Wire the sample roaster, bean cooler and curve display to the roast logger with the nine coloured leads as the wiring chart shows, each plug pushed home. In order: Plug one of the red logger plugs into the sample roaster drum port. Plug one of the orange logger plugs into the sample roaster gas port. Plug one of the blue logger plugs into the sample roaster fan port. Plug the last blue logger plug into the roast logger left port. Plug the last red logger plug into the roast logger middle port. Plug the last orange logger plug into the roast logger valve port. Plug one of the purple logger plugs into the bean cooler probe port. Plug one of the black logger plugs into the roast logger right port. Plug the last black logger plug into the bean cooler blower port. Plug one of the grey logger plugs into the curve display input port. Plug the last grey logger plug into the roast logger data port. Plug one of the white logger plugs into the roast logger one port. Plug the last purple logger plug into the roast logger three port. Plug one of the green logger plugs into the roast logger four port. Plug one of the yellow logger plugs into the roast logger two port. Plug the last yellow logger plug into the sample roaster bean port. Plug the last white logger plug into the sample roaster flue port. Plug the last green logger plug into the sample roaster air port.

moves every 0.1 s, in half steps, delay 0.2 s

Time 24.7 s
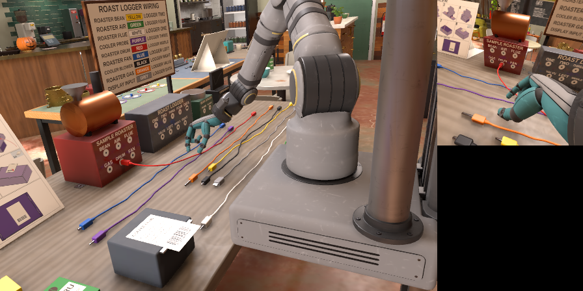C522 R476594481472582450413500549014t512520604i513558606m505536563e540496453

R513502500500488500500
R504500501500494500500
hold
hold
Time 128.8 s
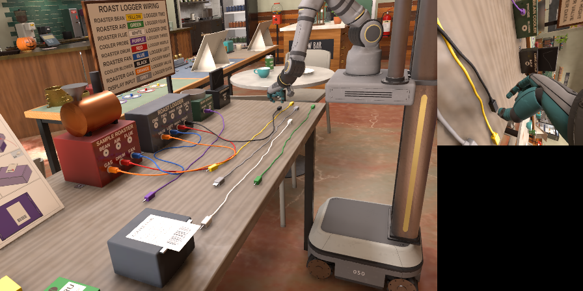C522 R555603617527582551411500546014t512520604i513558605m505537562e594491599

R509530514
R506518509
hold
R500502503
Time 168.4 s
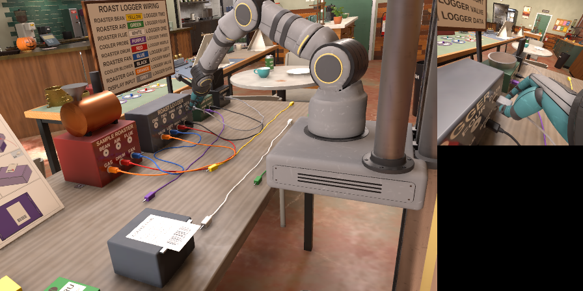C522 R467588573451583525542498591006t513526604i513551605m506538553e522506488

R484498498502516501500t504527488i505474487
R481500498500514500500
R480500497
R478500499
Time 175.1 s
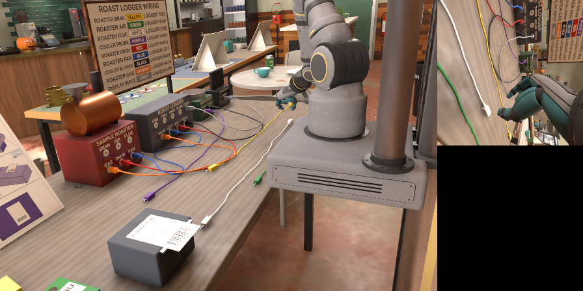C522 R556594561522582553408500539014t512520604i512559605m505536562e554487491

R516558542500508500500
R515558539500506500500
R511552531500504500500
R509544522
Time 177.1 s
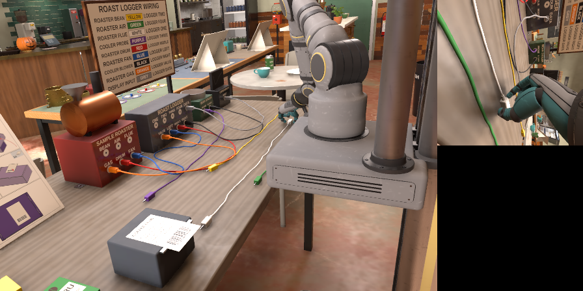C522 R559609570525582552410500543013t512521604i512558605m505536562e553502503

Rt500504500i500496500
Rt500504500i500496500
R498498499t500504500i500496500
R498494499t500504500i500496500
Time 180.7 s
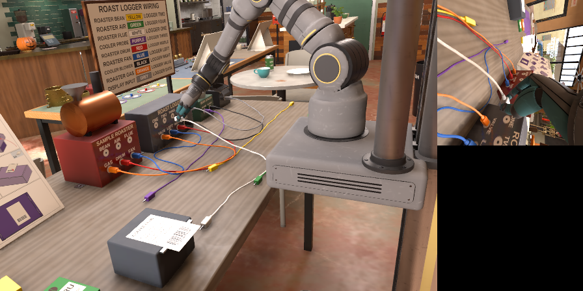C522 R458584520449582526455500411002t513529604i513551605m505538553e528496485

R477518510
hold
hold
hold
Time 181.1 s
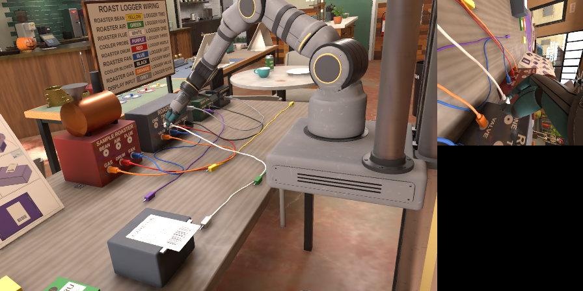C522 R451588522449582524457500410002t513529604i513551605m505538553e525502487

hold
hold
R488498509
R477498513500502497500
R472500517498502496500
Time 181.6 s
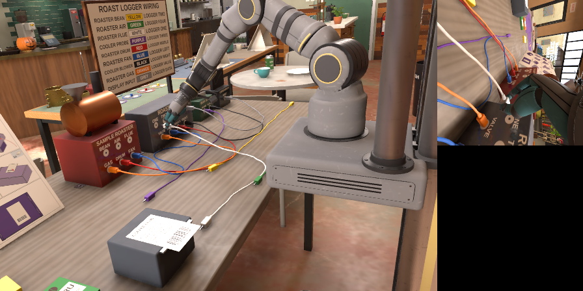C522 R451588523448582525457500410002t513529604i513551605m505538553e525502487

R475500513
R479500511
R483498509
R488500506
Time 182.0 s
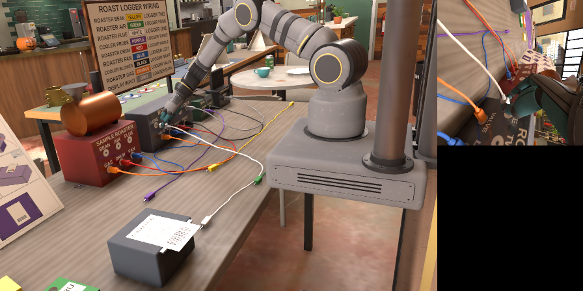C522 R446588525450583524456500410002t513529604i513551605m505538553e522506488

hold
hold
hold
R494500505t500515494i503485494
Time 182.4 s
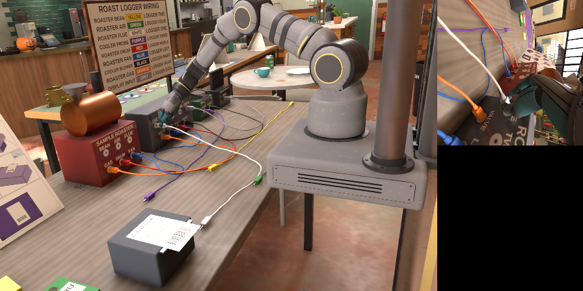C522 R445588525450583524456500410002t514529604i513551605m505538553e521508488

R490500507t501523490i504477489
R487500507t501525488i504475487
R488500506t502525488i504474487
R487498507
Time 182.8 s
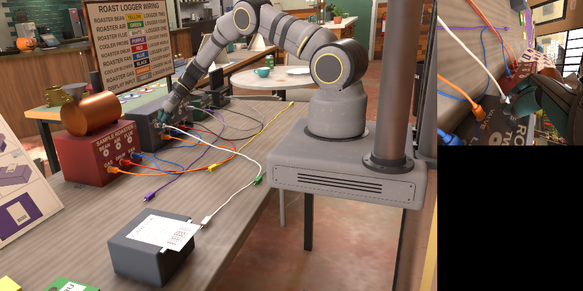C522 R445589526450583524456500410001t514530604i515550605m505538553e521508488

R484498511t501525488
R483500512
R480500513
R481502511
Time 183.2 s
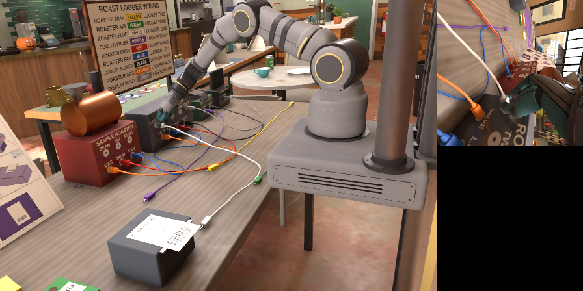C522 R444588526450583524456500410001t515530604i513550605m505538553e520510489

R483500509
R480500510
R479500511
R480500513502502501500t500525488i505475488
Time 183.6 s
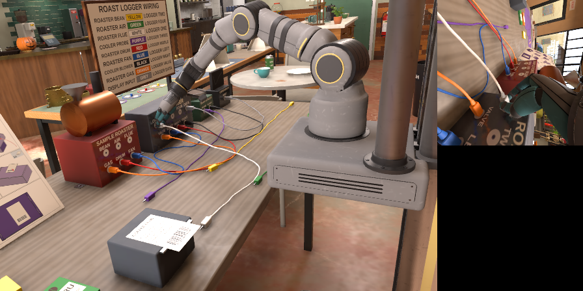C522 R443588527450584524456500410001t517530604i513550605m505538553e520511489

R484502511
R488502509
R492502507
hold
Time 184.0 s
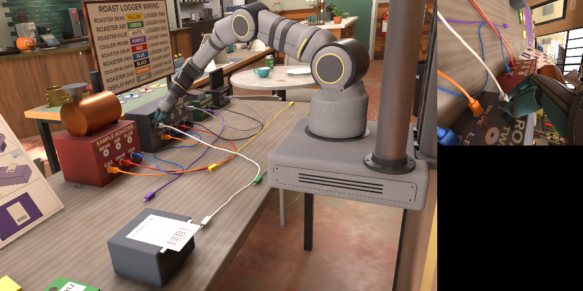C522 R442588527451584524456500410001t519531604i513551605m505538553e520512489

R491502506
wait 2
R491502506t498513495i502486495
R492502504t500501500i500499500
Rt500499500i500501500
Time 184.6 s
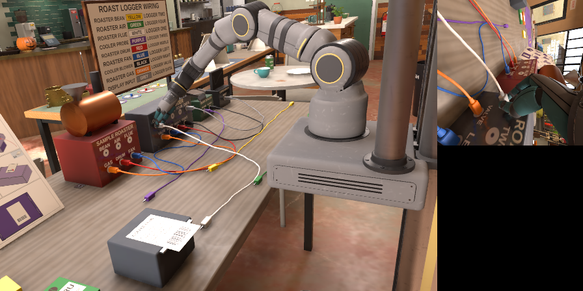C522 R442588527450583524456500410001t519531604i513551605m505538553e520512489

R494502501t500498500i500501500
Rt499498500i500502500
R504498495t500498500i500502500
R509486494t497493500i500506500m500499503
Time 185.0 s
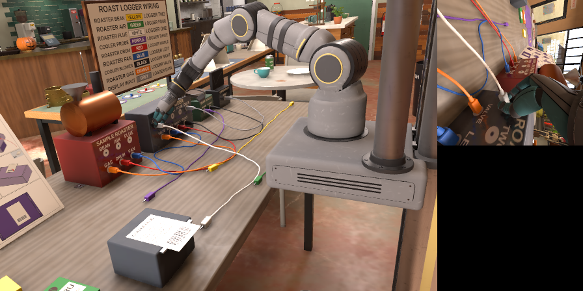C522 R441588528450583525456500410005t519528604i513553605m505538553e520511489

R516470492t495492500i500504500
R528448483498502499500t495494500m500500505
R535438474494504498500t496498500m500500505
R532450462485514496500m500500505
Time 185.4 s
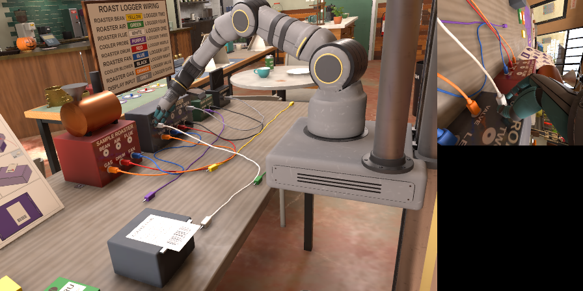C522 R443584526450583525455500411014t515521604i513558605m505537556e521507487

R524474453478524493500m500500502
R513496447472532494500i499500500m500500502
R507506445469536491500m500500502
R504510445469536491500e514476485
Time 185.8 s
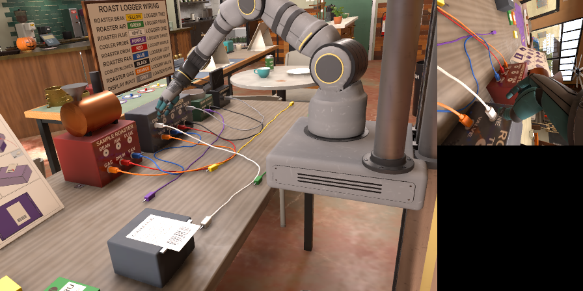C522 R448579519455587522445493417014t513521604i513558605m505537560e525497483

R504512445469536491500e513478487
R505514448469536491500m500500501
R506514446468536493500
R504514445468536493500
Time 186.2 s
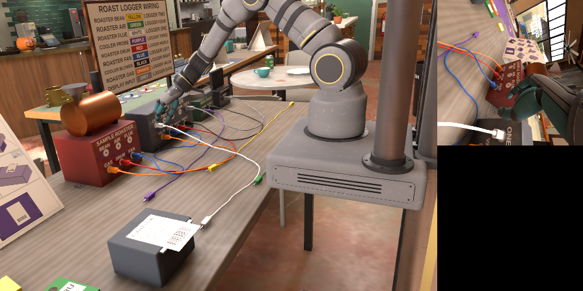C522 R449581510463592514428482433014t513521604i512558605m505536562e527493480

R506514446468536493500
R506514446469534491500
R506514446469534491500
R506514446469536491500
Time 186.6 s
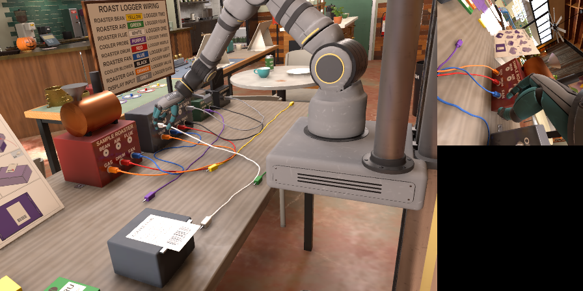C522 R450583500469595504415474453014t513521604i512558605m505536562e528490477

R506514446468536493500
R507514448466536492500
R507514448468536493500
R507514448469536491500
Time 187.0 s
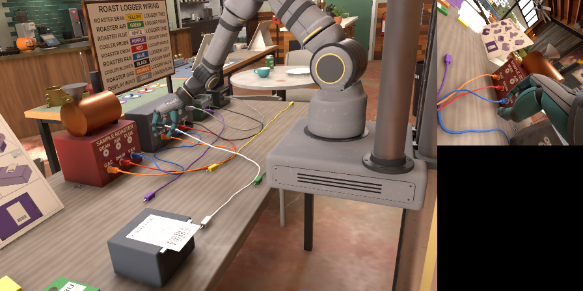C522 R451586491473596492407472477014t513521604i512558605m505536562e529489475

R506516446469536491500
R506516446469536491500
R506516446469536491500
R509514446468536493500
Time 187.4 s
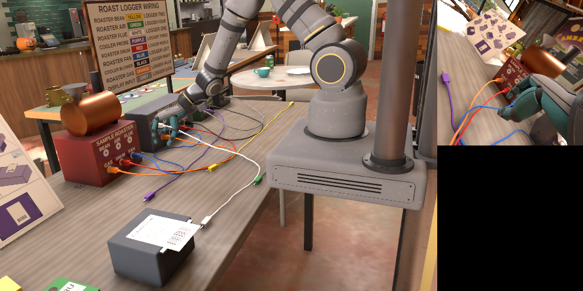C522 R452588481475595480403475502014t513521604i512558605m505536562e529487473

R507514448468536493500
R507516448468536493500
R507516448469536491500
R507516448469536491500
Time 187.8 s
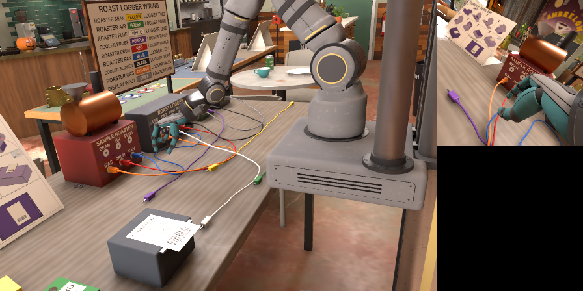C522 R453591472473591468405482526014t513521604i512558605m505536562e528487470

R507516448469534491500
R506514452473530492500
R506512459475528493500
R506508469481522495500
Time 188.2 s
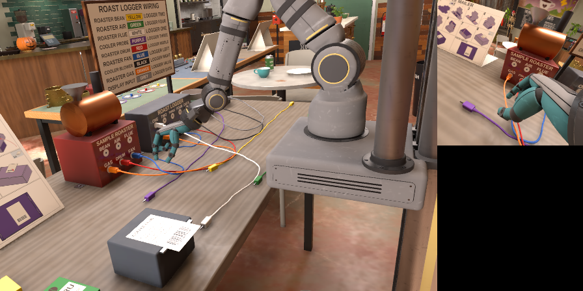C522 R454593463470585458412493547014t513521604i512558605m505536562e526487467

R504506478485516496500
R503504487
hold
hold
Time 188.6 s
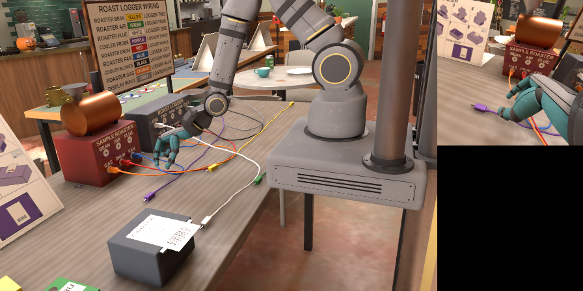C522 R455594458467582453418500557014t513521604i512558605m505536562e525487465

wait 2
R495502496500496500500
R487506490500490500500
R477512480500482500500
R469520474500478500500
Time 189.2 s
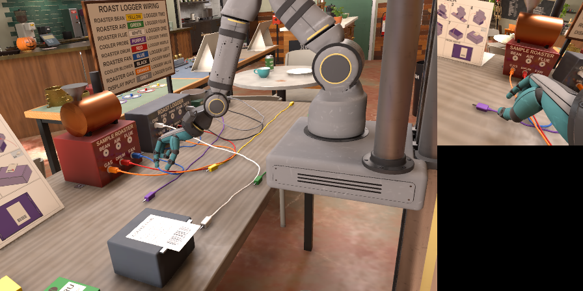C522 R454595457468582452417500556014t513521604i512558605m505536562e525487465

R467534467500478500500
R470548464500482500500
R477554467
R485550473
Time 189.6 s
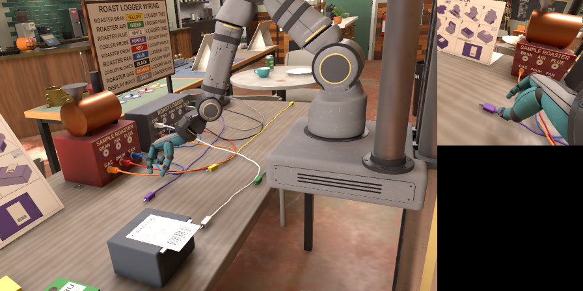C522 R450599452474582449411500546014t513521604i512558605m505536562e520493467

R490542480
R494534485
hold
R498510496
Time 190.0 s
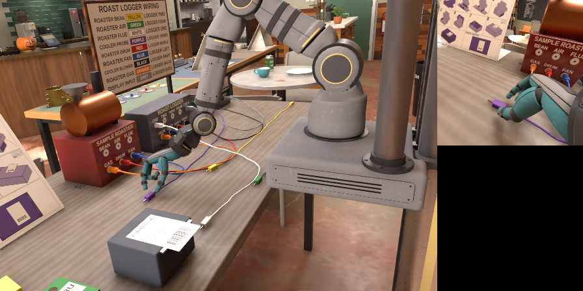C522 R447607448476582448410500543014t513521604i512558605m505536562e514499466

hold
hold
hold
R500500503t499502500i500497500
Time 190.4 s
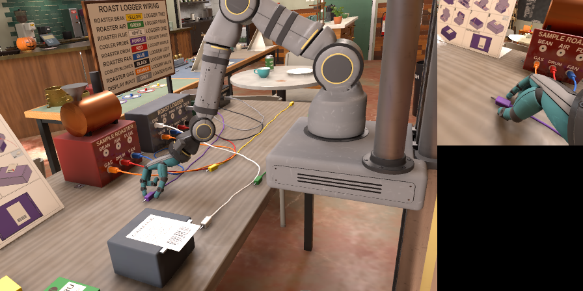C522 R446609447475582448410500543014t513521604i512558605m505536562e513500466

Rt500504500i501494500
R500502503
Rt500504500i500494500
Rt500503500i500494500
R500498500t499503500i500495500
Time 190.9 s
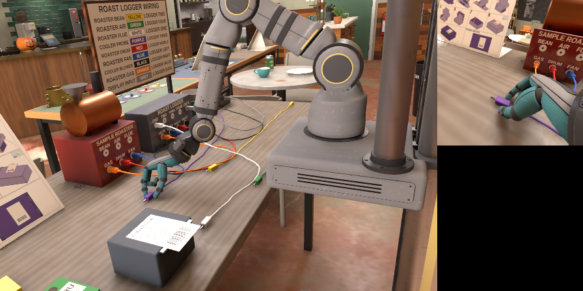C522 R446610447475582448410500543007t513524604i513552606m505536562e513501466

Rt500503500i501494500
R500494500i501496498
R502482501t501507498i502491497m500500498
R502464501i501493497m500500497
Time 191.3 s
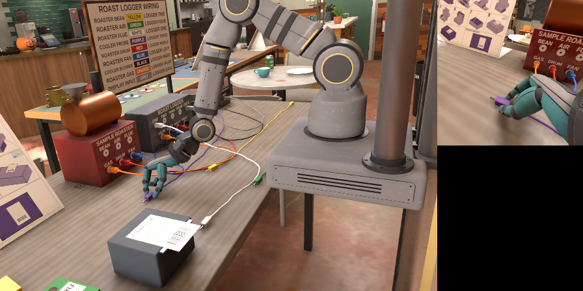C522 R446609447476582448410500543004t513525605i513549606m505536562e513500466

R500440503t501506498i501495498
R502424507499502502500i500495498m500500497
R508416526501512506500m500500497e551440483
R518424549501524508500
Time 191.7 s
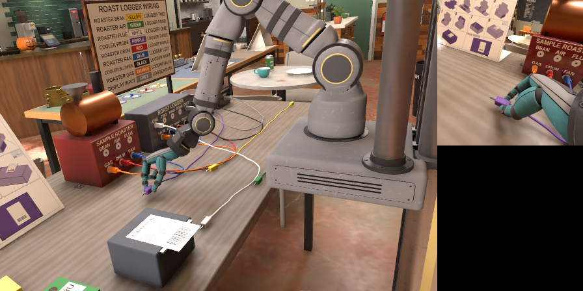C522 R446601447475582448410500543004t513526604i514548605m505537559e517494466

R522444570501534511500
R527466583502540514500t501507498i501494498m500500497
R526482591503542515500t501508498i501492498
R528488592503544515500t501510497i501491497
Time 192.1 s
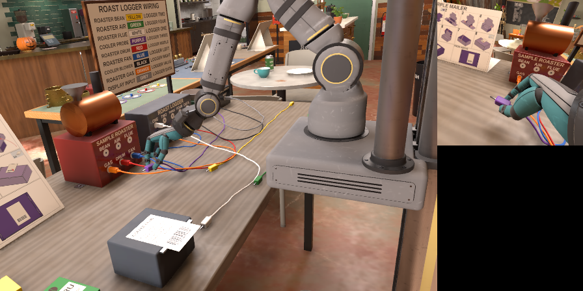C522 R449591457462581454418494557004t513526604i513548605m506537557e525486463

R528490592503544515500t501511497i502489496m500500498
R529490593503546515500t501512496i502488495m500501498
R529490593502546514500t501513496
R528490595501546511500
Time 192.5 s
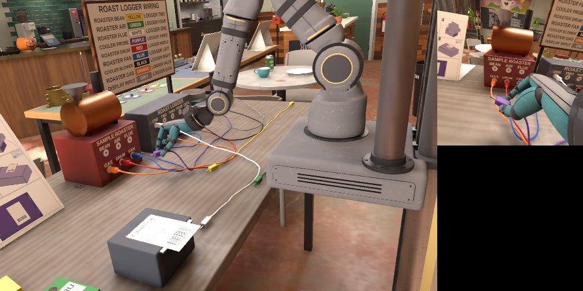C522 R453589473445577467436487576003t513526604i513548605m506537554e526486463

R528490595500546510500
R528490595500546507500t501508498i501492498
R527488596499548504500t501505499i501496499
R527488596496548502500m500500501
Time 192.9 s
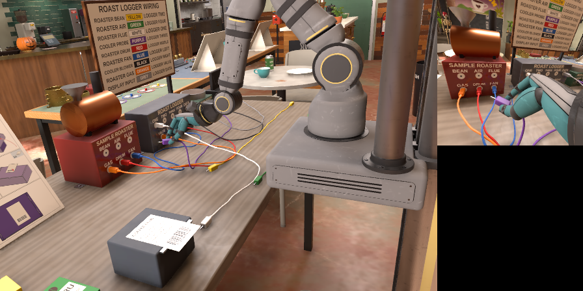C522 R458587489434573484459483590004t513526604i513548605m506538553e527486465

R525488595494548501500i501494498
R525488595492546497500i501495498
R524488594491546496500
R524488594490546493500t500507498i501494498
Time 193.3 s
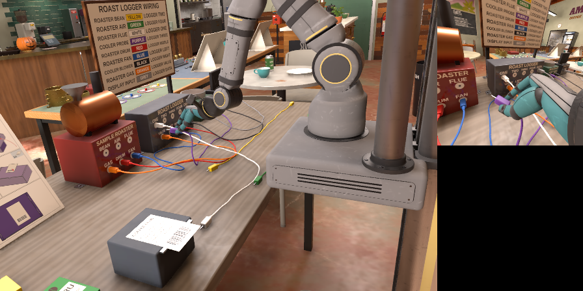C522 R462585505431573500485486598005t514526604i514548605m506538554e528485465

R524488594489546491500t500508497i501492497
R522488593489546491500t500510497i501491497m500500499
R522486593487544490500t500511497i502489496
R521488591487544490500t500512497i502488496
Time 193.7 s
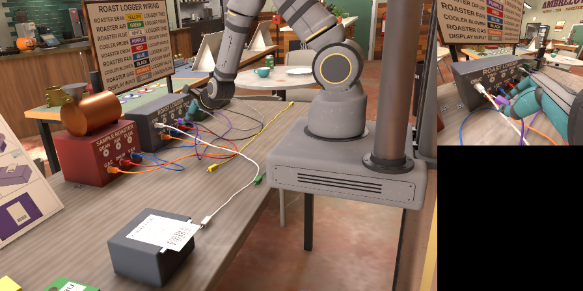C522 R466583522436576513511492599004t514526604i513548605m506538554e528485465

R516492591487544490500t500512496
R507500589488540493500
R484514573491530496500i502487495
R465530559494518498500
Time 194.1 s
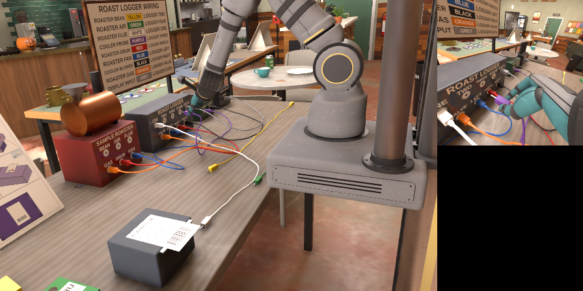C522 R469582539446581523538499593003t514527604i514548605m506538553e525487465

R460536540497510498500
R463532525
R479518514
hold
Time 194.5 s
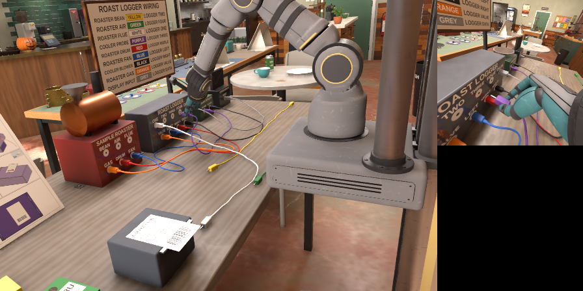C522 R464587545448582525543500590003t514527604i514548605m506538553e519495470

Rt499508498i501492497
R500500500t499504499i500495498
Rm500500501
hold
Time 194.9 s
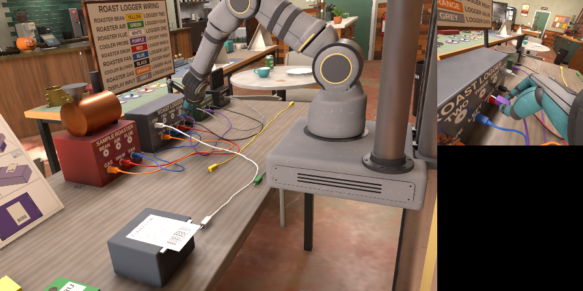C522 R463588546448582525543500590004t513526604i513549605m506538553e518497471

hold
hold
hold
hold
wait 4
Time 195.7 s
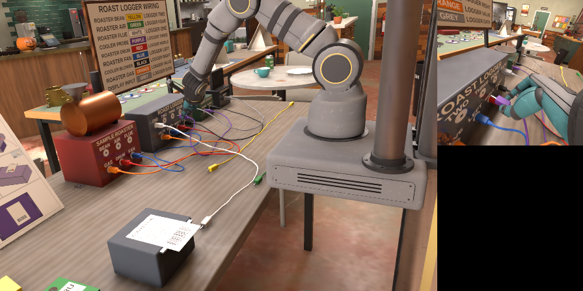C522 R463588546448582525543500590004t513526604i513549605m506538554e518497471

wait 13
R496498505500498497500
R492498507498496493500
R487498510494496488500
R483498512492496484500
R483498512492496484500
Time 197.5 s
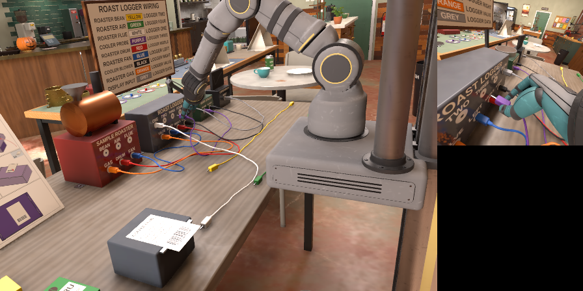C522 R462588546450583524542500591004t513526604i513549605m506538554e518497472

R484498511494494485500
R486498509
R486498509
R486498509
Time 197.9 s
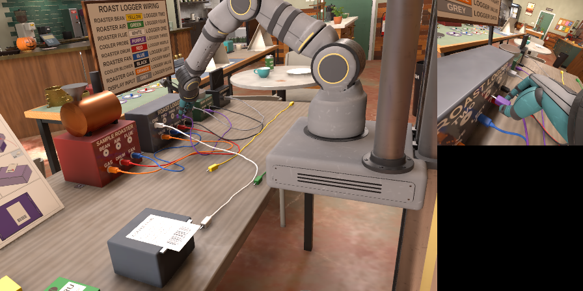C522 R459588548457588519540500592004t513526604i513549605m506538554e519499477

R487500507
R489498504
R493500502t501506498
Rt502508498i501493498
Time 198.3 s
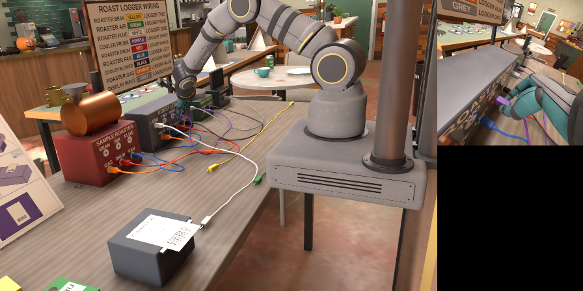C522 R457588549458589518539500592004t512526604i513549605m506538554e518501478

Rt503509498i502492498
Rt503510497i502490497m500500499
Rt503511497i502489496
R499500502504500508500t504518493i503481492
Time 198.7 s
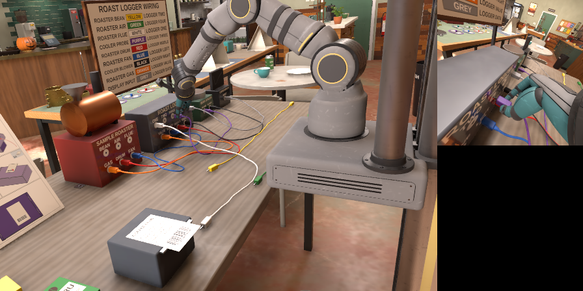C522 R457588549458589518539500592004t512527604i514549606m506538554e518501478

R500500500510500523500t505525489i505475487e482496464
R497502498511500526500t505526489i505475487
R491500498507500520500i505474487
R486500502
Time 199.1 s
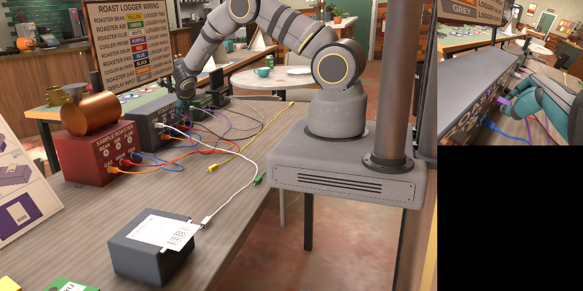C522 R457588550452585521539499592002t512528603i513548605m506538553e517500474

R482500504t505525488
R482500504
R480500503
R479500501
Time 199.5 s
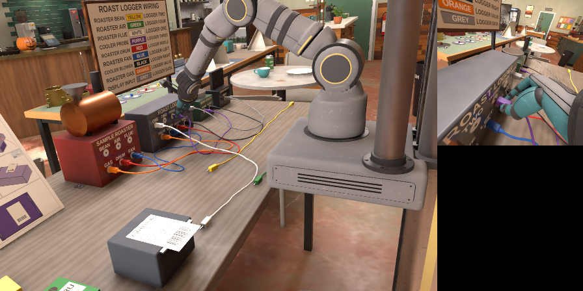C522 R456588550447582523540500592002t512529603i513549606m506538553e515501473

R476500502
R475500503
R476500505
R478498506
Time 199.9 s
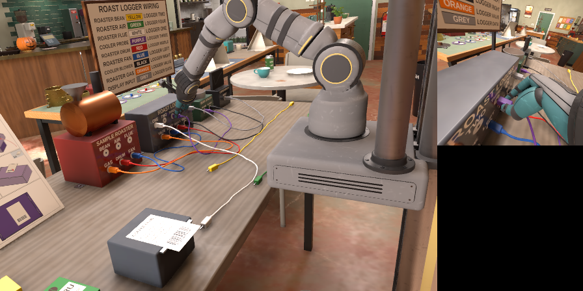C522 R454588550448582523540500592001t512529603i513549606m506538553e515502474

R477500507t505523490i506472485
R476500505
R476500499
hold
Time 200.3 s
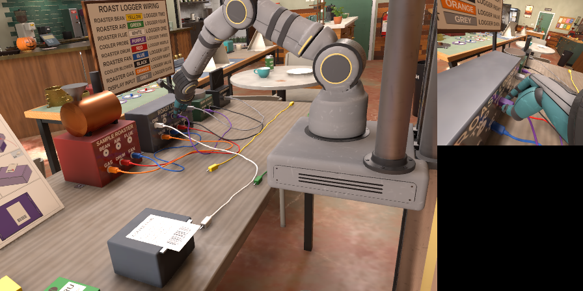C522 R453588551448582523540500591002t508529603i513549606m506538553e515503475

R481502498
R486502499
hold
hold
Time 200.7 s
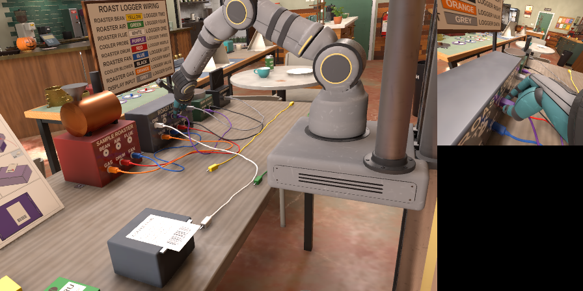C522 R453588551448582523541500591001t507529603i513550606m506538553e515503475

hold
R484500501t506518494i504478490
R487500500t502506498i501492497
R489500501t500499500i500501500
R492502504i500501500
